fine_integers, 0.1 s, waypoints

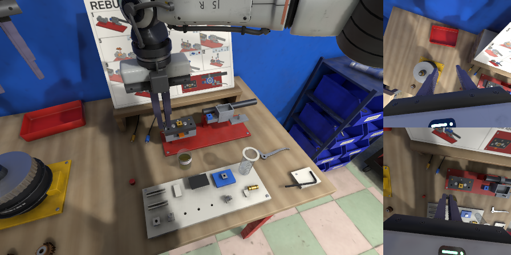R 469 71 148, -1 0 -100, 29 -96 -1, 8. L 455 341 287, 18 18 -97, 70 -71 0, 58. Base. Head 0 48. Camera 149 0 482, 67 0 -74, 0 -100 0
46933,7107,14837,-31030,-4533,156,811,45540,34100,28659,-27935,-11476,-3688,5764,0,0,0,3,8364

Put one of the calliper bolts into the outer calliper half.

50275,6958,12815,-31113,-4503,20,17,45549,34023,28603,-27886,-11627,-3676,5764,-6,1,-9,-160,8366
